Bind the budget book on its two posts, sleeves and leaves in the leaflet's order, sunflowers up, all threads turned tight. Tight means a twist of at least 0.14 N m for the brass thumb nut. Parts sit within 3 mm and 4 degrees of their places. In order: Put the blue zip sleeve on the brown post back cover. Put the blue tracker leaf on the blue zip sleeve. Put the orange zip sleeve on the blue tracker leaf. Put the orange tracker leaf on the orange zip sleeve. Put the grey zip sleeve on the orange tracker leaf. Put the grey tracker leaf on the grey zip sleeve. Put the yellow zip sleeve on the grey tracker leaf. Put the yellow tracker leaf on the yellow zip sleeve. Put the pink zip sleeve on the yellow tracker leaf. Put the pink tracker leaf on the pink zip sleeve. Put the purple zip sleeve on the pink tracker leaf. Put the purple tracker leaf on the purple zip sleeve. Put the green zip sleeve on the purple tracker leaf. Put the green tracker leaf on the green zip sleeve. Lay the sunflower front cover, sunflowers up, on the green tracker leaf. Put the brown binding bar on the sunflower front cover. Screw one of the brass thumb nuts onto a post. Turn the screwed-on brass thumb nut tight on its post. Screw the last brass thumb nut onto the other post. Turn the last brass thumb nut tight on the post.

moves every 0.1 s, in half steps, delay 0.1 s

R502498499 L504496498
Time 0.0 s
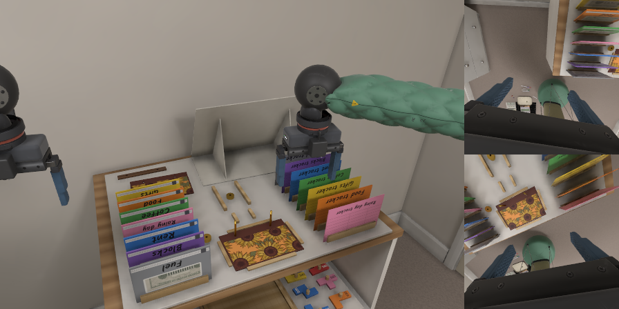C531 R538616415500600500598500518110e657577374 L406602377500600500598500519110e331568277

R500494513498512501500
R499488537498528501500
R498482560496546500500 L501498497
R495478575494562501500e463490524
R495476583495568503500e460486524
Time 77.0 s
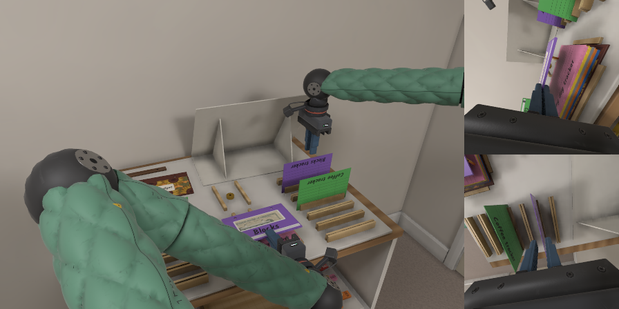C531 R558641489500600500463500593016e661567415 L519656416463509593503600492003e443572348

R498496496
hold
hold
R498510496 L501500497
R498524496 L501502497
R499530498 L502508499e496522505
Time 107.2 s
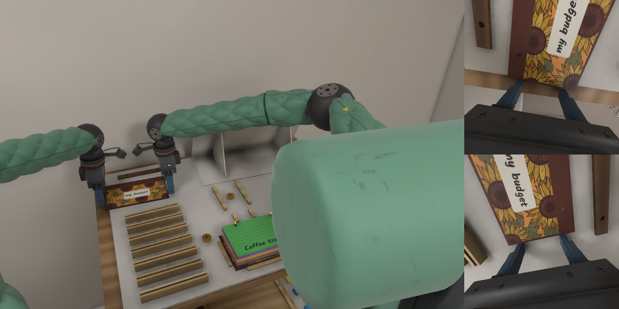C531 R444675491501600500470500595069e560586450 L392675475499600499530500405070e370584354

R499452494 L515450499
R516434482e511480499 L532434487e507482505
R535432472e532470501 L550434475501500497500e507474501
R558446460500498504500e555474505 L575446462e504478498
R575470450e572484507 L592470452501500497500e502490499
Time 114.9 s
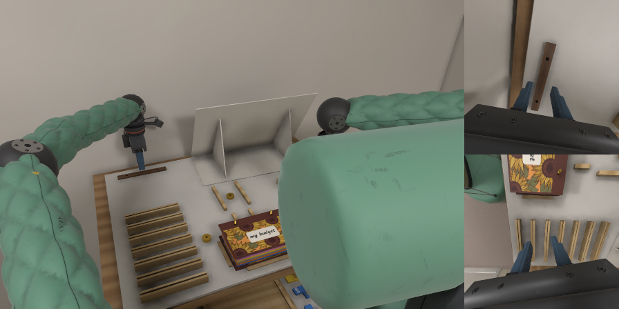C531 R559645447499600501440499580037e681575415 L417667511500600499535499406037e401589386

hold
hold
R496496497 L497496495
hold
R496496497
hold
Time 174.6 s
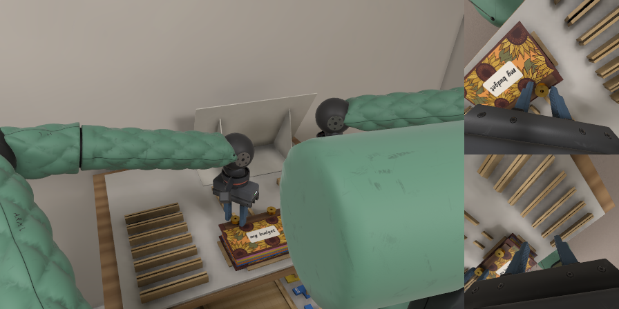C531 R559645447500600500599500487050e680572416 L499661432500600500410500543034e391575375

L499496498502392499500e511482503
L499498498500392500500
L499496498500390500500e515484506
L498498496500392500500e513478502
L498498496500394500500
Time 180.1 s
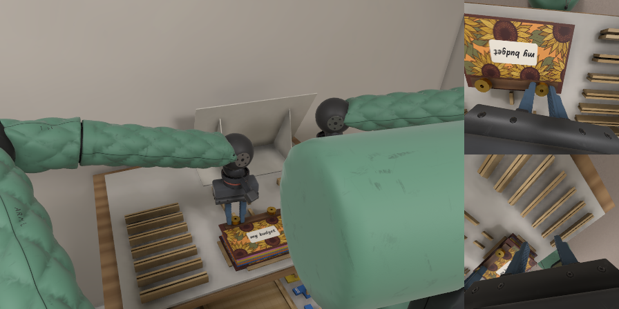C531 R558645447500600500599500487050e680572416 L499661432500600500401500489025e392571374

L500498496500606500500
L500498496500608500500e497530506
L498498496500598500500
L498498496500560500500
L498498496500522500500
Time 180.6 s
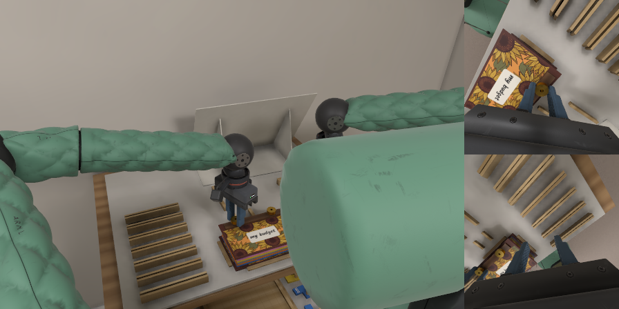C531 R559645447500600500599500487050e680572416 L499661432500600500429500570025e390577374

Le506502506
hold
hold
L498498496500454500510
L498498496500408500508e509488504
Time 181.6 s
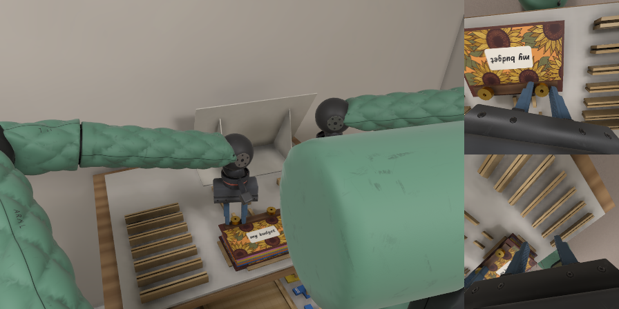C531 R558645447500600500599500487050e679572416 L499662432500600500401500483033e391572374

L499496498500394500500e514482504
L498498496500394500500
L499496498500392500500e516480505
L499498498500394500500
L501496497500394500500e519478506
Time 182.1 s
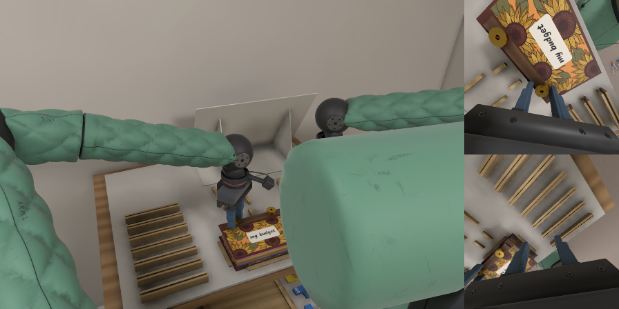C531 R558645447500600500599500487050e680572416 L499662432500600500463500407033e394565374

L498496496500392500500
L499496498500394500500e519478506
L499498498500392500500
L501496497500396500500e521476505
L498498496500394500500e525472505
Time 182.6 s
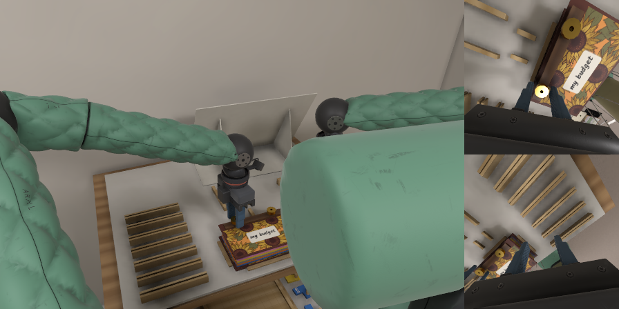C531 R558645447500600500599500487050e679572416 L499662432500600500559500420033e398557373

L499496498500392500500
L498496496500390500500e527472504
L499498498500394500500
L499496498500394500500e531468503
L499498498500394500500
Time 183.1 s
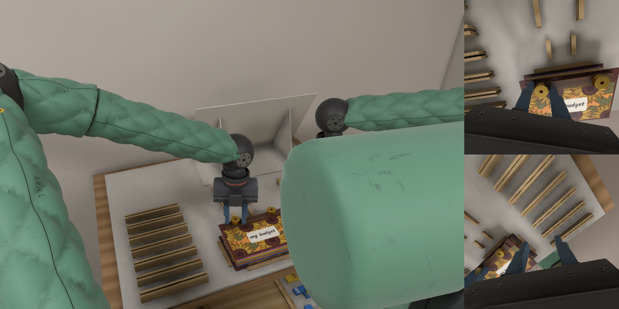C531 R558645447500600500599500487050e679572416 L499662432500600500600500508033e404547372

L499496498500392500500e538464502
L498498496500394500500
L498496496502394499500e541462500
L500496496502394499500
L501496497500392500500e556460502
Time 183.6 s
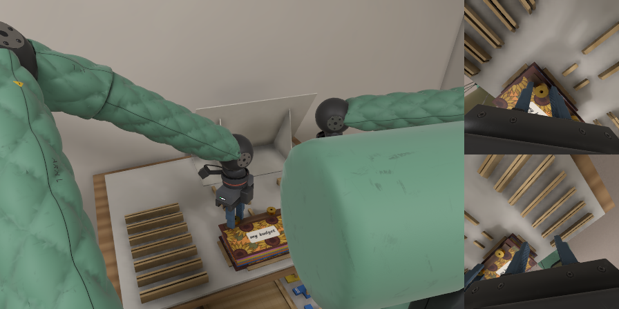C531 R558645447500600500599500487050e679572416 L499662432500600500545500589033e414535370

L499498498500402500500
L499496498500438500500
hold
hold
L497498499500500500500
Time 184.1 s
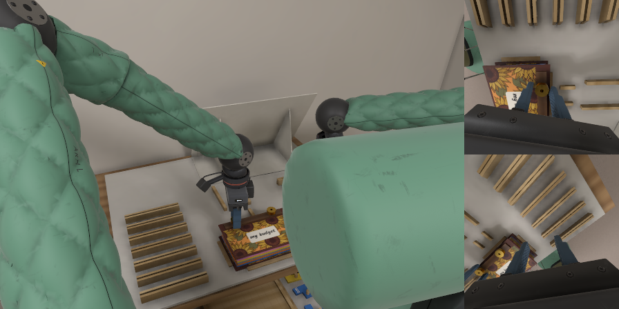C531 R558645447500600500599500487050e679572416 L499661432500600500489500599033e424525369

L499498498500508500485
L501496497500546500500e481530515
L501496497502586499500
L498498496502602499500e450560518
L496498497500606500500
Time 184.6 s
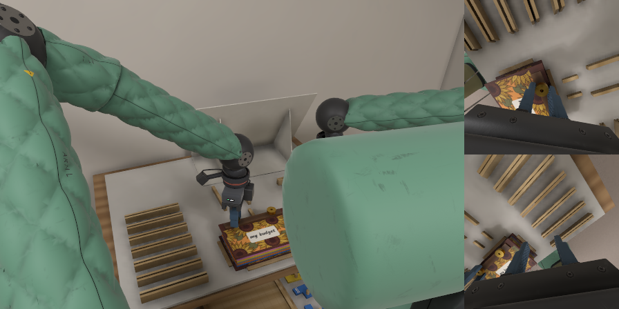C531 R559645447500600500599500487050e679572416 L499661432500600500532500595025e419530370

L499498498500608500500e458562518
L499498498500608500500
L499498498500606500500e467556515
L499500498500606500500
L500500500500606500500e474552514
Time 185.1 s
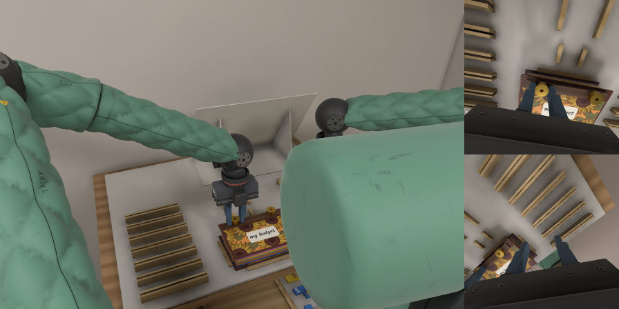C531 R558645447500600500599500487050e679572416 L499661432500600500598501522025e407543372

L500498500499606498500e477548512
L502500499500608500500
L502500499502608499500e482548512
L502500499501606497500
L502500499499608498500e483546511
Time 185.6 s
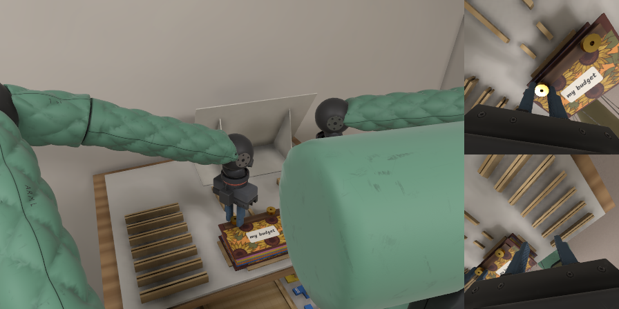C531 R558645447500600500599500487050e679572416 L498661432499600500578501437025e400554373

L502500499500608500500
L504500498502606499500e490540510
L504500498499606498500
L503500496499608498500e491538509
L503500496499608498500
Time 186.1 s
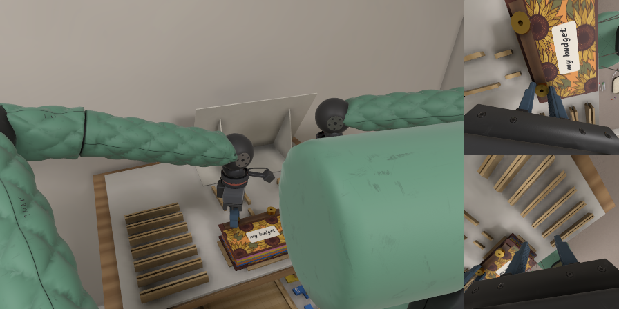C531 R558645447500600500599500487050e680572416 L498662432499600500477500403025e395563374

L503500496499606498500e494538510
L503500496499608498500e493534508
L503500496501608497500
L502500495500606500500e495532507
L502500495500608500500
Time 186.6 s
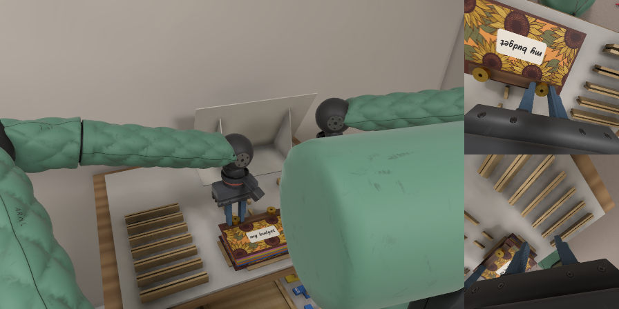C531 R558645447500600500599500487050e680572416 L499662432500600500405500469025e392571374

L502500495499608498500e498530508
L502500495499606498500
L500500496500606500500e497526506
L500500496499600498500
L500500496499564498500
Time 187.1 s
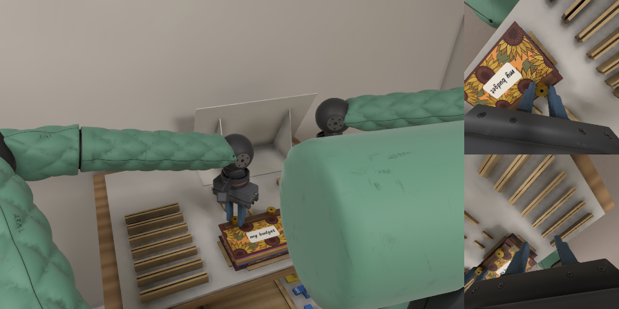C531 R558645447500600500599500487050e680572416 L499662432500600501417500556025e390576375

L500500496500522500500
hold
hold
L500500496498456501510e508496507
L500500496498412501508
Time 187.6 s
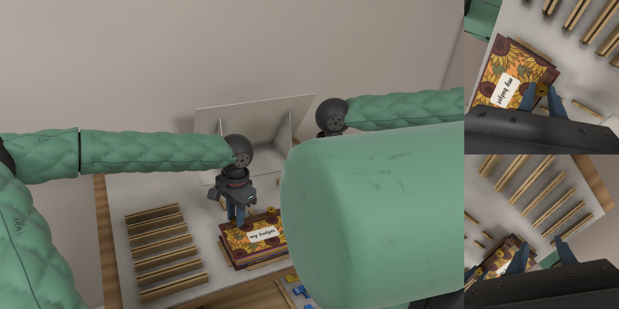C531 R558645447500600500599500487050e679572416 L499662432500600500433500574025e390578375

L500500496500398500500e509486504
L500500496500394500500
L499494498500394500500e511484503
L498496496500396500500
L499496498500396500500e512484505
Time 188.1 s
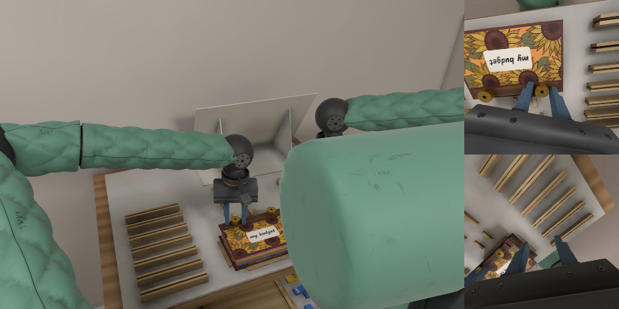C531 R558645447500600500599500487050e680572416 L499662432500600500401500487033e392573374

L499496498500396500500
L499498498500396500500e515484506
L500500496500400500500
L499496498500398500500e516480505
L499496498500396500500
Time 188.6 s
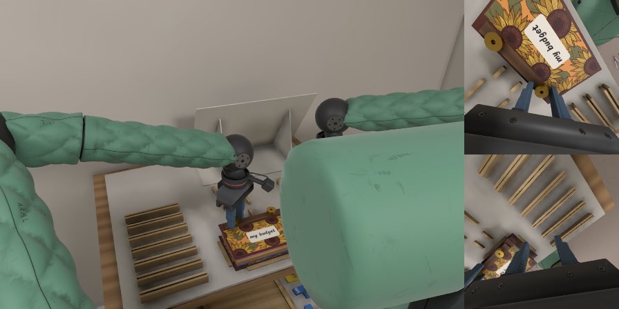C531 R558645447500600500599500487050e679572416 L499662432500600500447500415033e394567374

L501496497500396500500e516480505
L498498496500396500500
L499496498500396500500e518478504
L499498498500396500500
L499496498500398500500e521476505
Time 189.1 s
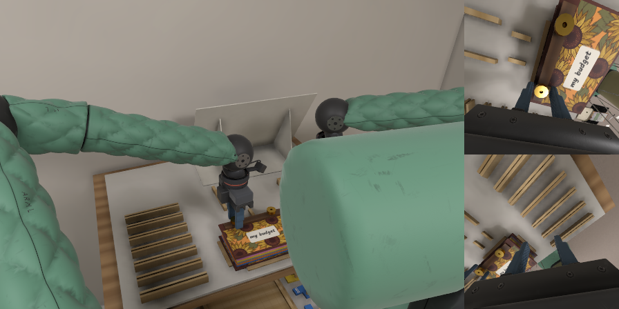C531 R558645447500600500599500487050e679572416 L499662432500600500551500414033e397559373

L498498496500398500500
L499496498500396500500e525472505
L498498496500396500500
L499494498500398500500e527472504
L500496496500398500500
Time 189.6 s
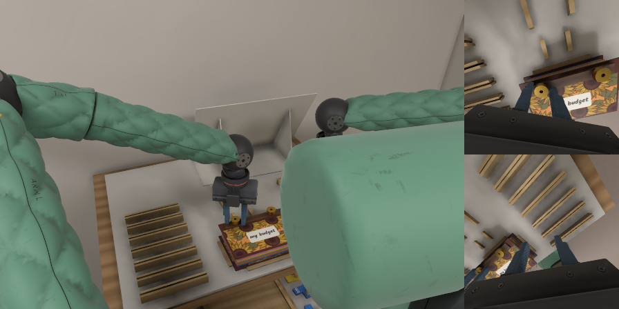C531 R558645447500600500599500487050e679572416 L499662432500600500600500494033e403550373

L501496497500398500500e531470503
L499498498500396500500
L499498498500398500500e536468503
L499496498500396500500
L499496498500398500500e545464503
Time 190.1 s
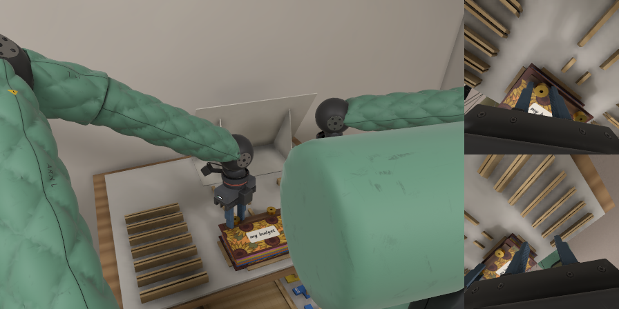C531 R558645447500600500599500487050e679572416 L499662432500600499568500574033e411538371

L498498496501404502500
L498496496501440502500
hold
hold
hold
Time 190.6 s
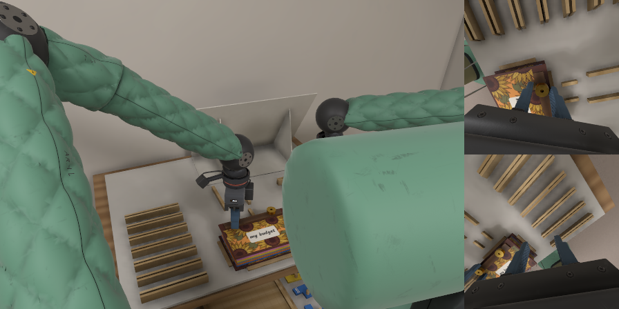C531 R559645447500600500599500487050e679572416 L499662432500600500509501600033e419530370

L501498497502546499485
L501498497502592499500e458554516
L496498497500606500500
L499498498500608500500e461560516
L499498498500606500500
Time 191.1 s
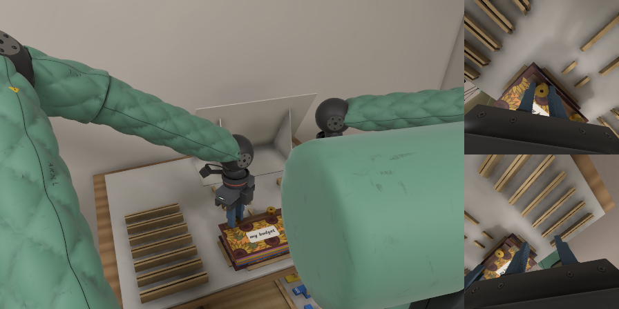C531 R558645447500600500599500487050e679572416 L499662432500600500568500574025e412537371

L499498498500606500500e470554516
L499498498500610500500
L500498500500610500500e476552515
L502498499500608500500
L502498499500606500500e482548512
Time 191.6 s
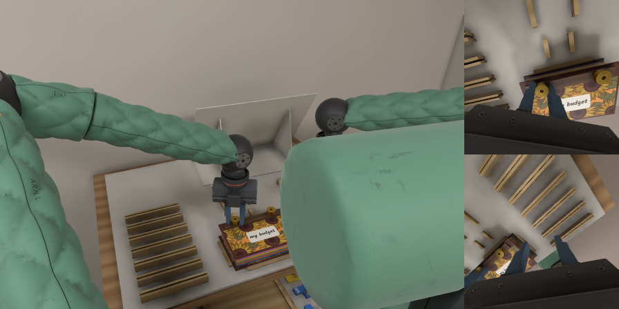C531 R558645446500600500599500487050e679572416 L499662432500600500598500481025e402549372

L502498499500608500500e483546511
L502498499500608500500e485542510
L502498499499610498500e488542511
L501498497499606498500
L501498497502590499500e491536509
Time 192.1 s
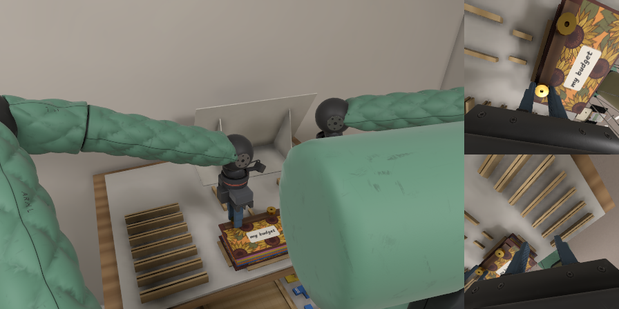C531 R558645447500600500599500487050e680572416 L498662432500600500534500406025e397559373

L501498497502570499500
L503498496500564500500
L503498496500562500500e498524508
L501498497499562498500
L501498497499562498500e498524508
